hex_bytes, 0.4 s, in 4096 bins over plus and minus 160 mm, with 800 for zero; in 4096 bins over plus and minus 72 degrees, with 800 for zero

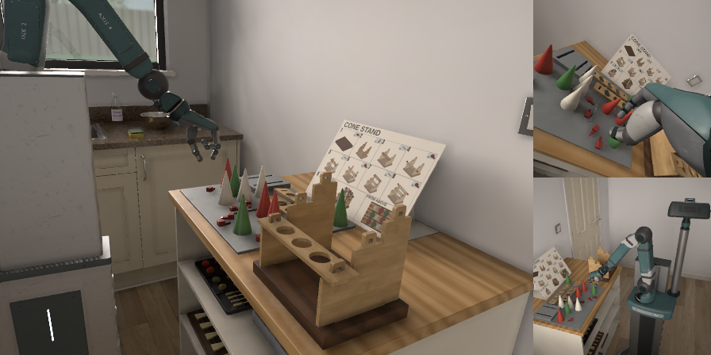R -158 274 1028, 10 99 2, 94 -10 32, 11, tips 15 29 124, 15 65 125, 6 44 75. Base. Camera 473, 1 31 95, 100 -4 0

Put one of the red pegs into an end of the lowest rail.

800800800800800800E31800800800800800800800800800D7D7FD7F4
